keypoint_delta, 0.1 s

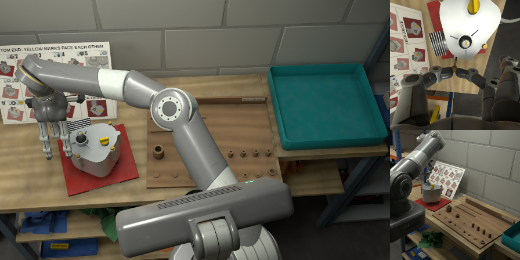R -376 1213 793, 2 100 7, 9 7 -99, 4, tips 0 -16 158, 30 106 171, 0 11 160, -30 105 171. Base. Camera 1441, 4 84 54, 100 -4 0

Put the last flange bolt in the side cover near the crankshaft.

R501502499500501496500500505t500503498i500501499m500496498r500502499
